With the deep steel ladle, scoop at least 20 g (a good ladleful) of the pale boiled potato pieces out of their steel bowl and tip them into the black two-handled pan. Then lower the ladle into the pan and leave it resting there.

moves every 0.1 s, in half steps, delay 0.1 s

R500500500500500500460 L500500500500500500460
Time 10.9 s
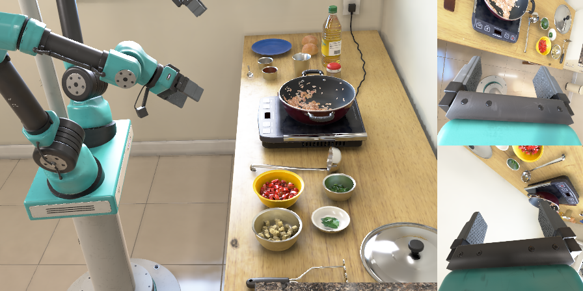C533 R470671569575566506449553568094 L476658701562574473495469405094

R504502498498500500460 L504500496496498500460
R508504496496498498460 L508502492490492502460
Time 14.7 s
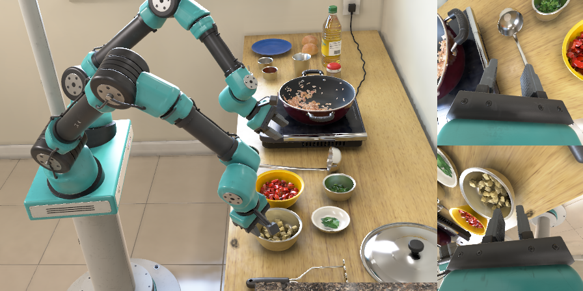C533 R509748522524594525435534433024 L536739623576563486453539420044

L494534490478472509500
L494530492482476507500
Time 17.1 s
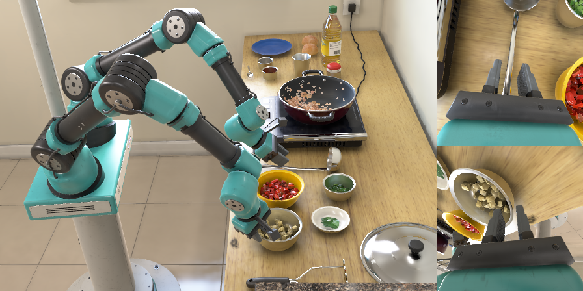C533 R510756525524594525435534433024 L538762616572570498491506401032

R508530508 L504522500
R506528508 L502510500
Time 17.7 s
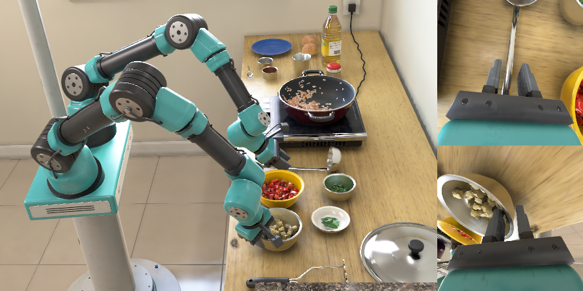C533 R512763527524594525435534433024 L539766616572569498491506401032

hold
L500502500
L500506500
L500510500
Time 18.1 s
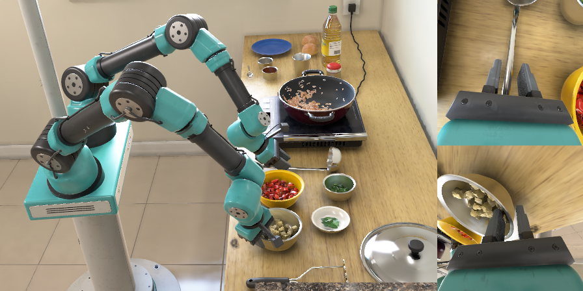C533 R512763527524594525435534433024 L539766616572569498491506401032

L500510500
L500510500
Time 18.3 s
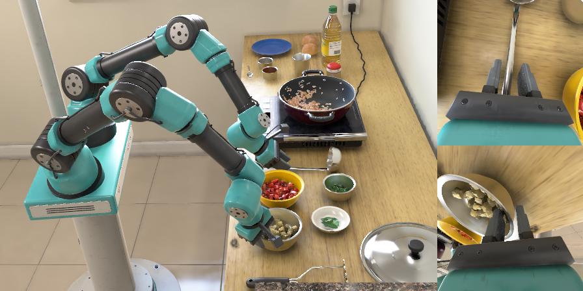C533 R512763527524594525435534433024 L539768616572570498491506401032

L500512500
L500512500
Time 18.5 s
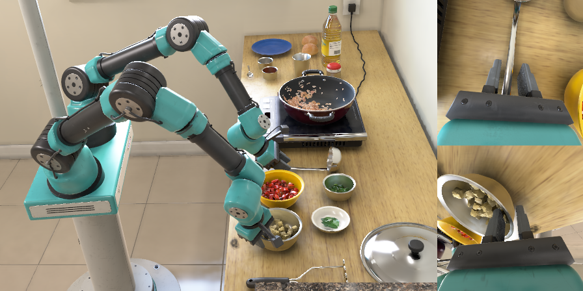C533 R512763527524594525435534433024 L539769616572570498491506401032

L500500500
hold
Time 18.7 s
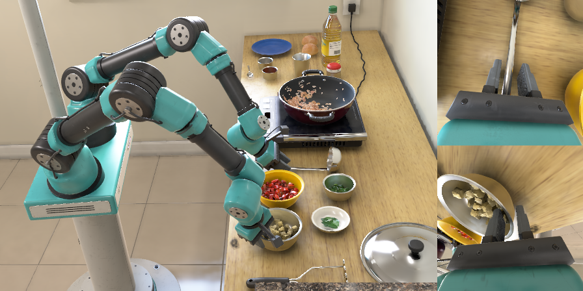C533 R512763527524594525435534433024 L539769616572569498491506401032

hold
hold
hold
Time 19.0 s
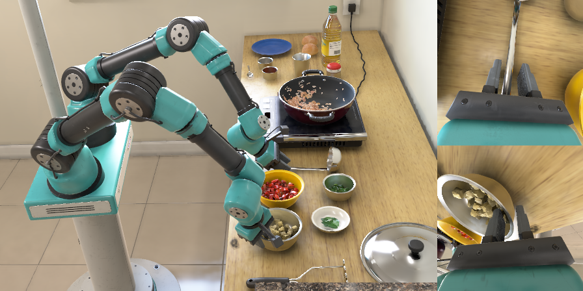C533 R512763527524594525435534433024 L539769616572570498491506401032

hold
R500500500500500500476 L502500500500500500468
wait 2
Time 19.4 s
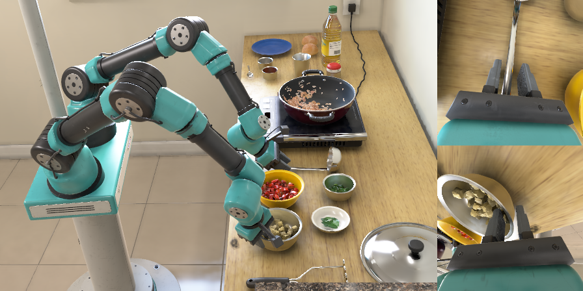C533 R512763527524594525435534433020 L539769616572570498491506401027

hold
hold
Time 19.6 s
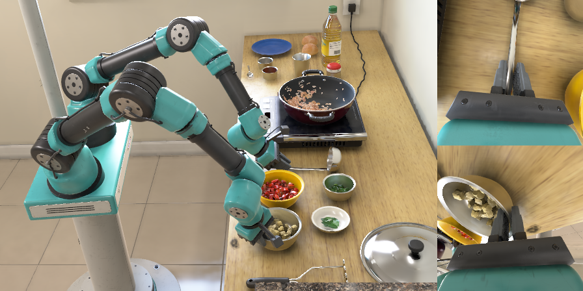C533 R512763527524594525434534433009 L539769616572570498491506401016

hold
hold
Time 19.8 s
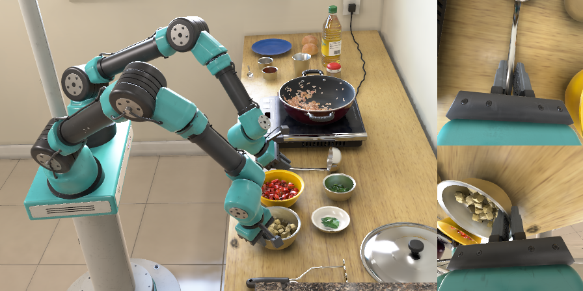C533 R512763527524594524434534433008 L539769616572570498491506401016

hold
hold
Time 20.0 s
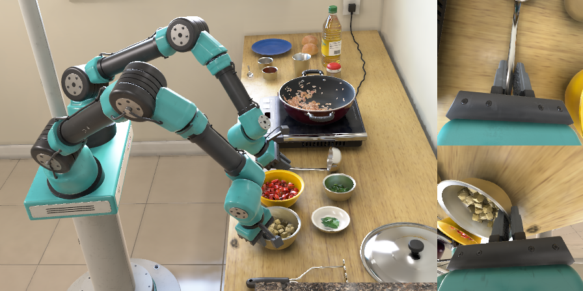C533 R512763527524594524434534433008 L539769616572570498491506401016

hold
hold
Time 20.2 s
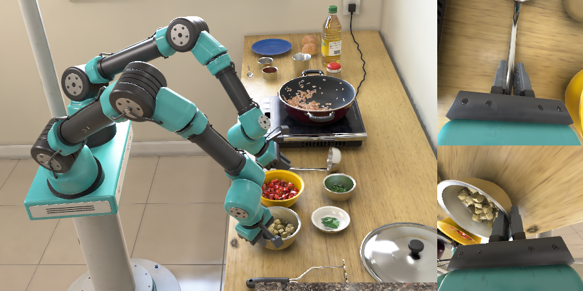C533 R512763527524594524434534433008 L539769616572570498491506401016

L500488500
L500470500502502500500
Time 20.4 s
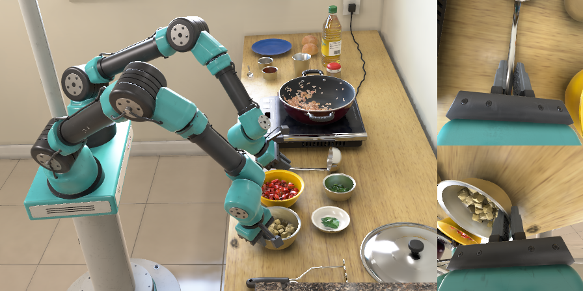C533 R512763527524594524434534433008 L539769616572570498491506401016

L498448498504502498500
L496434496508504496500
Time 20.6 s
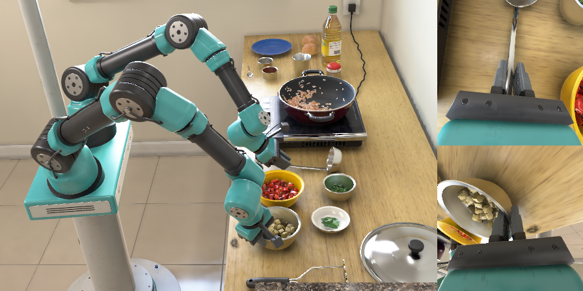C533 R512763527524594524434534433008 L539765616572570498491507401016

L492428490516508493500
L485434484526512489500
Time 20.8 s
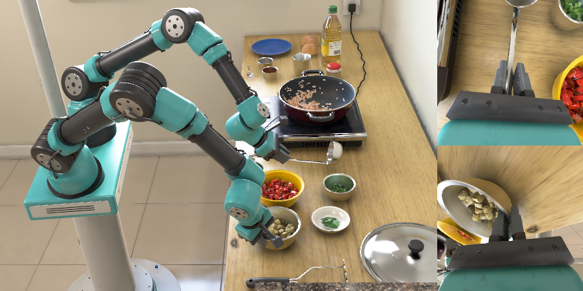C533 R512763527524594524434534433008 L538757615573568499489511401016

L483442479537516485500
L481442475545520482500
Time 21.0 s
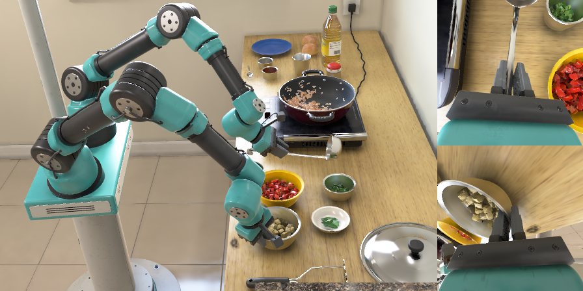C533 R512763527524594524434534433008 L537750613576565503485522404016

L479448471551524480500
L481450469555526478500
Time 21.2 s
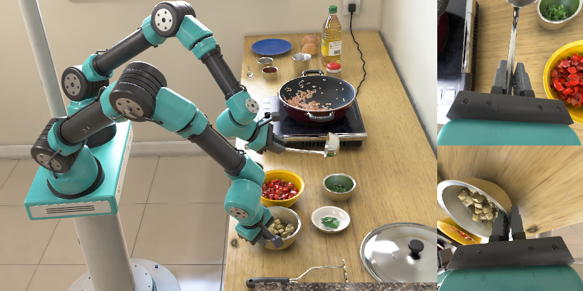C533 R512763527524594524434534433008 L534744611581559508479541411016

L483454469557526478500
L485458469557526478500
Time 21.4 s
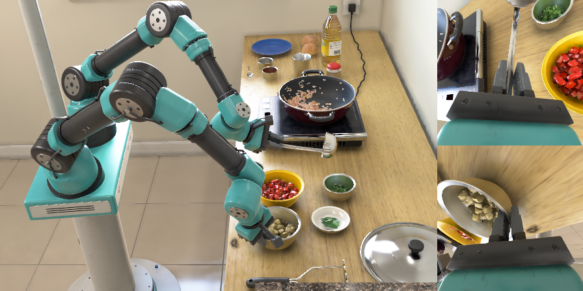C533 R512763527524594524434534433008 L532739607586550511474560424016

R500496500504500502500 L487462466557526478500
R498492502508500508500 L489466466557526478500
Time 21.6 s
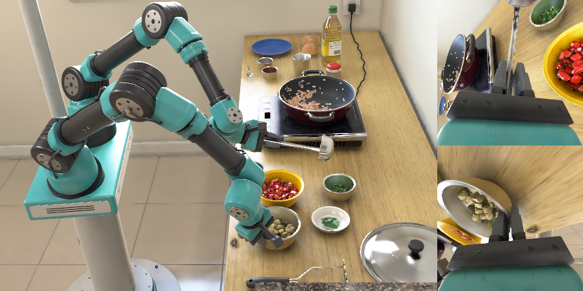C533 R512763527523594525434534433008 L531734604591540512473577442016

R498490502512500512500 L491470464557526476500
R498488502514500514500 L491476460557526476500
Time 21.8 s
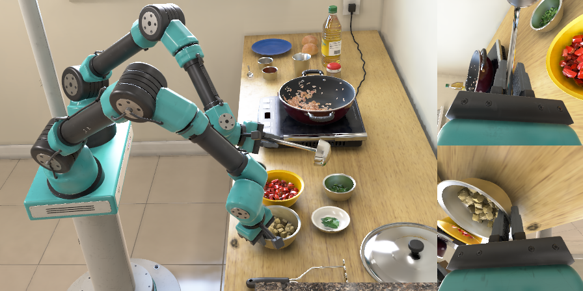C533 R512763527520594528433534434008 L529731600595530510475590463016

R500488500515500516500 L490480456559526476500
R500488500515500516500 L492480452557526478500
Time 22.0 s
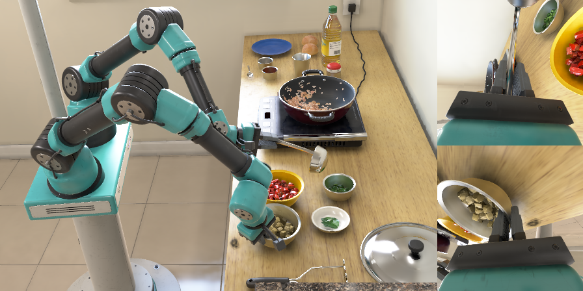C533 R512761527515593533431533436008 L528728595598520506481597486016

R500492500515500516500 L492480446557526478500
R500492500514500514500 L490478442555526478500
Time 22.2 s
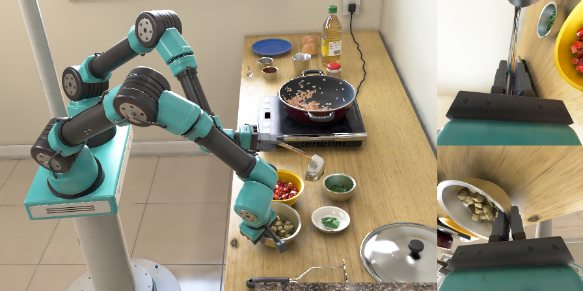C533 R512760527509592538429532437008 L528726590599511499489599510016

R500492500514502514500 L488476436555528478500
R500492500517502515500 L488474432555528478500
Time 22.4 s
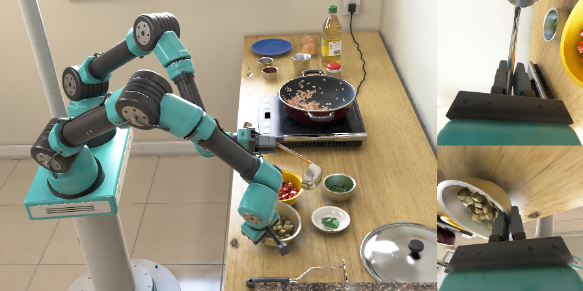C533 R512759527504591542427531439008 L526724583600504491499595531016

R500494500517500515500 L486480428553526478500
R502494498515500516500 L484486431549522480500
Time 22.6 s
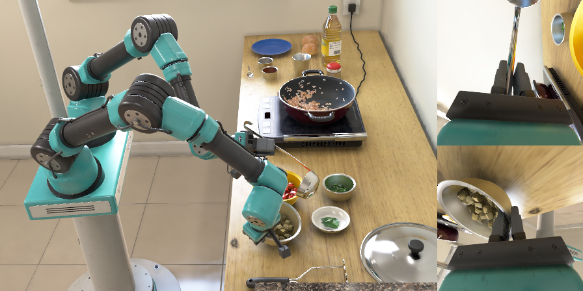C533 R512759527498588548425530441008 L525721576598499481511586550016

R502494498515500516500 L480496435541520485500
R502494498515500516500 L480506443534518487500
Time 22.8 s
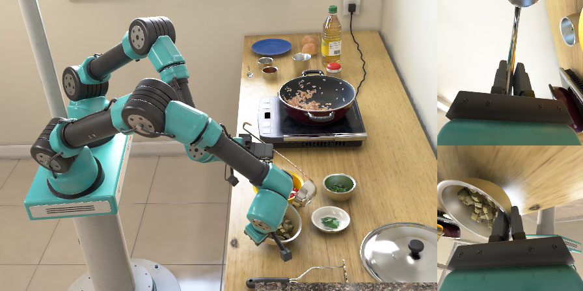C533 R512758527493585552423529443008 L523720568596496473521574564016

R502496498512500512500 L480516453526514489500
R502498500510500508500 L483524463518508493500
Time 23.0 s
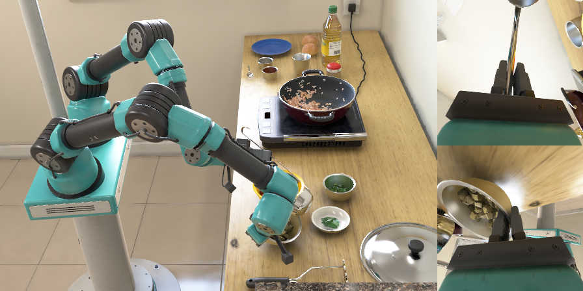C533 R512758527488582556422527444008 L520721562594495466528565571016

L485526473512506496500
R500500500502500502500 L489520484506504496500
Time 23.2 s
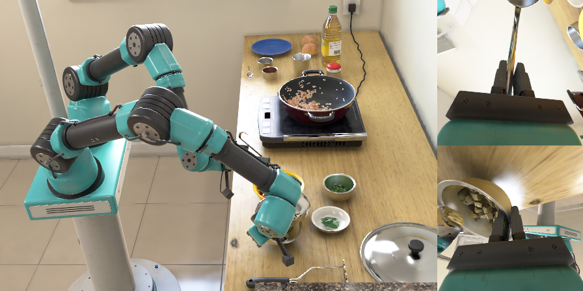C533 R512758527486580559421527445008 L518724558593496464532560574016

R500498500 L494510492
hold
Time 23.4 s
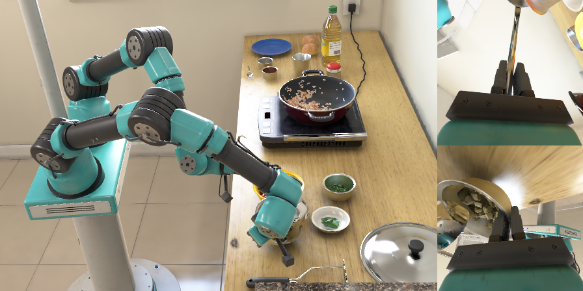C533 R512758527485580559421526445008 L517726557593495462533558574016

L500500500
R500498500502500498500
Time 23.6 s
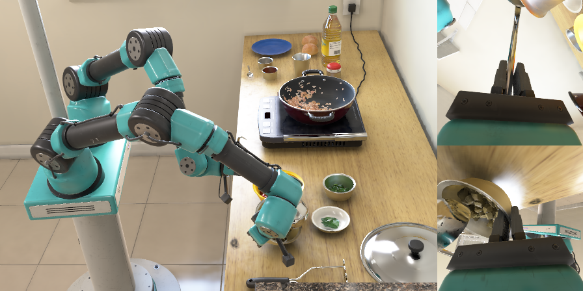C533 R512758527485580559421526445008 L517726557593495462533558574016

hold
hold
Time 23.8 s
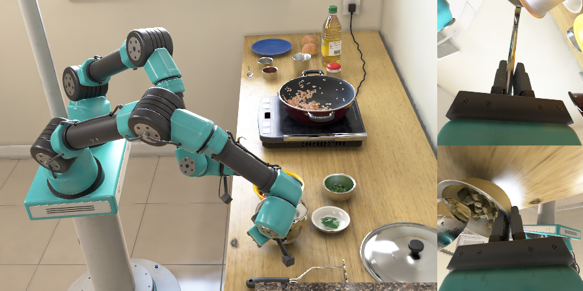C533 R512758527486580559421527445008 L517726557592495462533558574016

hold
hold
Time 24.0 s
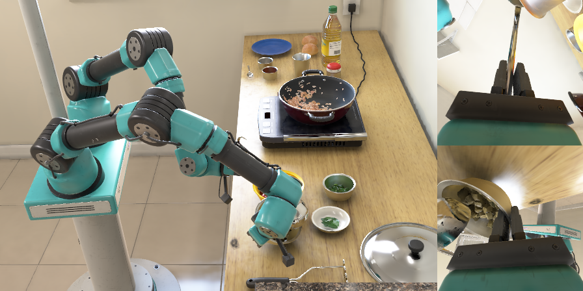C533 R512757527486580559421527445008 L517726557592495462533558574016

hold
L486502494502504488500
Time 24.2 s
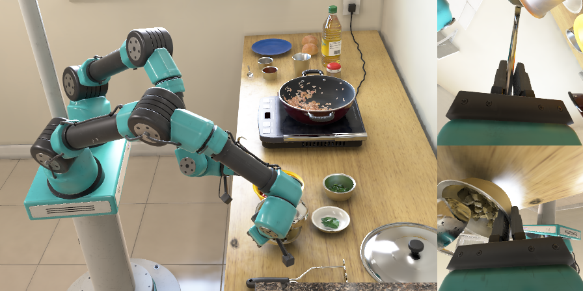C533 R512758527486580559421527445008 L517726557592495462533558574016

R500494500 L474506491503508476500
R500490498 L470510491503508472500
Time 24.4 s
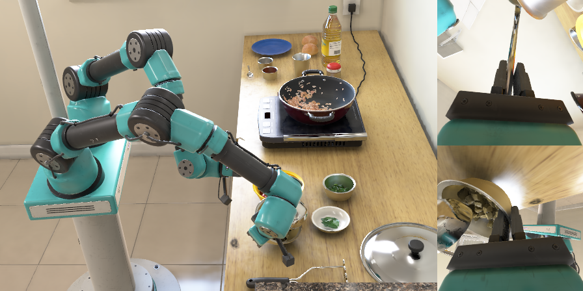C533 R512757527486580559421527445008 L515727556591490460538555574016

R500484500502500500500 L470512493505508468500
R500482500 L470516495507510464500
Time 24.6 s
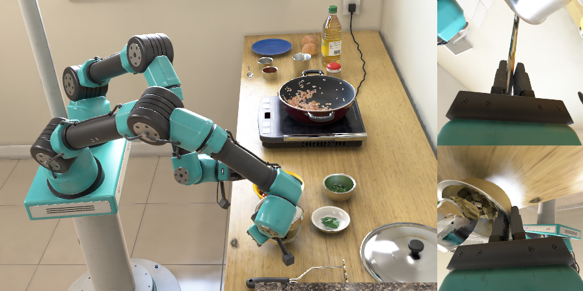C533 R512756527486579559421527445008 L512728555588481457546550573016

R502482500502500502500 L472518499507508466500
R502486500 L476520501509506472500
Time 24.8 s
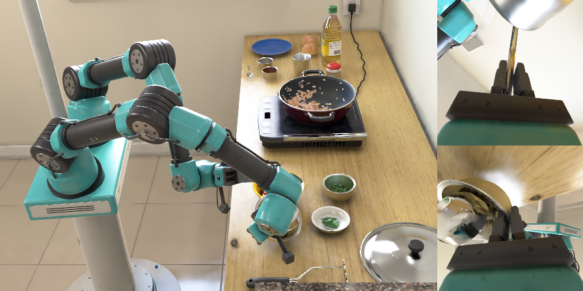C533 R512754527485579559421527445008 L509729555583470453555541573016

R500490500 L482520503509506480500
R500496500 L486518502512504488500
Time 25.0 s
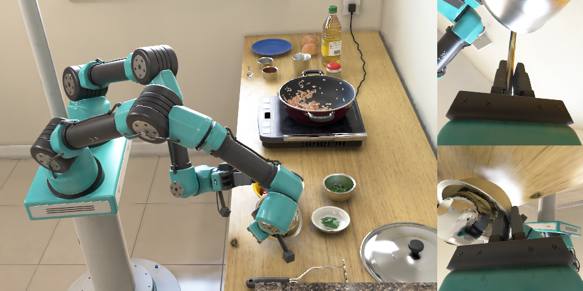C533 R512753527485579559421526445008 L506731555579464451560534572016

R500500500504500500500 L488516502512502496500
R500500500 L490510504512500500500
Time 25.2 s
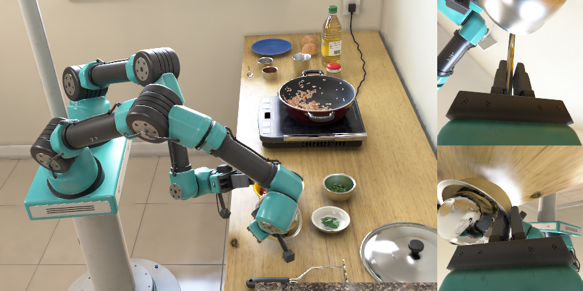C533 R512753527485579559421526445008 L505733555577463448563528573016

R502500498504500500500 L490506508510500502500
R502498498506500502500 L488500512506500502500
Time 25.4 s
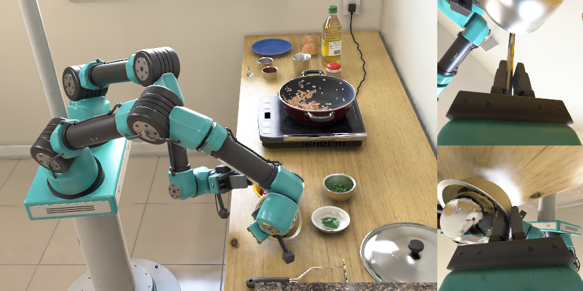C533 R512754527484578560420526445008 L503734556576464447563526573016

R502496498508500504500 L488496514
R502494498506502504500 L486494514
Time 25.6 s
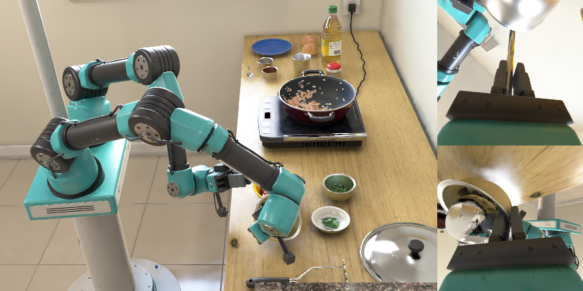C533 R512754527482577561420525445008 L502733557576464446563525573016

R502496496506502504500 L484492513
R502496496506502504500 L486490512500500502500
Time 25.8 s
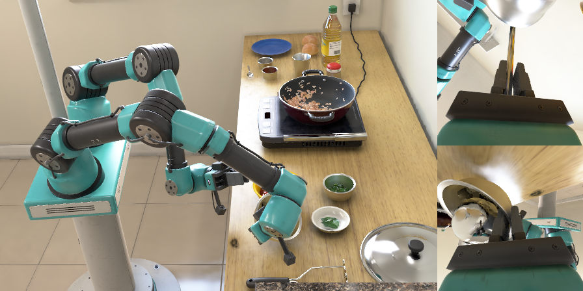C533 R512753527481575563420525446009 L501733559576464446563525573016

R504498496506502504500 L488488512
R504498498508500506500 L488486512500500504500
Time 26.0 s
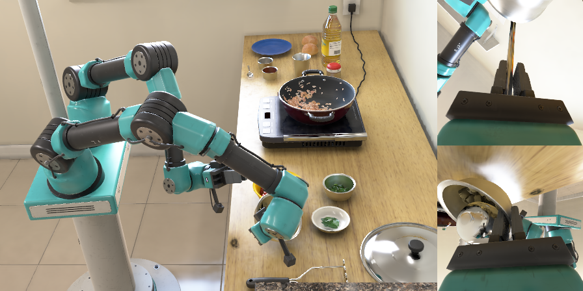C533 R513753526479574564419524446009 L500731560577464447563525573016

R504500498508502506500 L490488510500500506500
R504504496506502504500 L496486506500498512500
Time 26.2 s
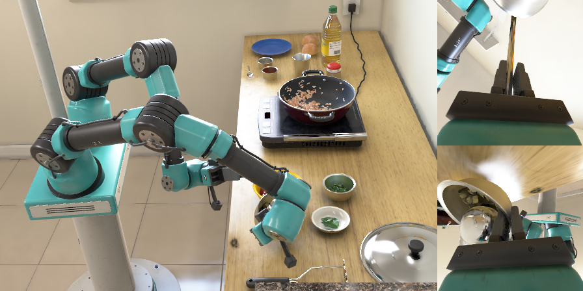C533 R513753526477571566419524446009 L498730561577465447562526574016

R504510496504502504500 L500484504503498520500
R504516496504502504500 L506484500505498526500
